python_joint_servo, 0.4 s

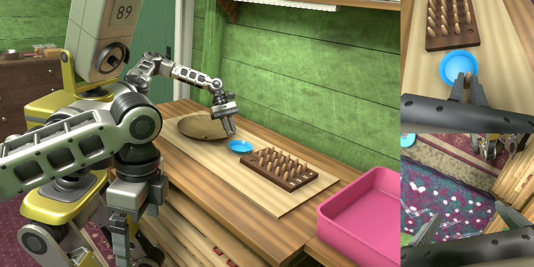R joints 159 75 -131 117 -65 107 -141, 318 -347 254, 0 0 -100, 0 100 0, 110. L joints 66 105 -81 100 -50 52 -81, 371 468 82, 46 -44 -77, -81 -56 -17, 15. Torso joints 339. Base. Camera 487 -716 636, -18 88 -43, 97 23 6
right.servo_j([2.771, 1.312, -2.289, 2.038, -1.127, 1.860, -2.455])
right.gripper.move(0.110)
left.servo_j([1.149, 1.829, -1.416, 1.744, -0.865, 0.910, -1.410])
left.gripper.move(0.015)
torso.move(0.339)
base.move(0.000, 0.000, 0.000)

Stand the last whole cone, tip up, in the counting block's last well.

left.servo_j([1.211, 1.602, -1.651, 1.636, -0.175, 0.731, -1.813])
left.gripper.move(0.011)
